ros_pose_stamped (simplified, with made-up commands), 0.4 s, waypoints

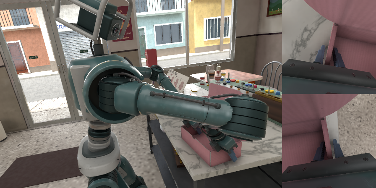R 487 -192 21, 46 -10 -88, 5 -99 14, 26. L 480 43 23, 47 15 -87, 3 -99 -15, 25. Base. Camera 14 -673 530, 22 93 -30, 96 -26 -11
right_pose: {position: {x: 0.4866, y: -0.1919, z: 0.0212}, orientation: {x: 0.969, y: 0.038, z: 0.235, w: 0.061}}
right_gripper: {position: 0.0256}
left_pose: {position: {x: 0.4804, y: 0.0429, z: 0.0232}, orientation: {x: -0.967, y: 0.002, z: -0.244, w: 0.076}}
left_gripper: {position: 0.0254}
base: {forward: 0.0000, left: 0.0000, turn_left: 0.000}

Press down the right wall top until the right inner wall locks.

right_pose: {position: {x: 0.4725, y: -0.1898, z: 0.0804}, orientation: {x: 0.986, y: 0.015, z: 0.164, w: -0.003}}
right_gripper: {position: 0.0412}
left_pose: {position: {x: 0.4646, y: 0.0434, z: 0.0843}, orientation: {x: -0.987, y: -0.019, z: -0.162, w: 0.006}}
left_gripper: {position: 0.0669}
base: {forward: 0.0001, left: 0.0001, turn_left: 0.000}
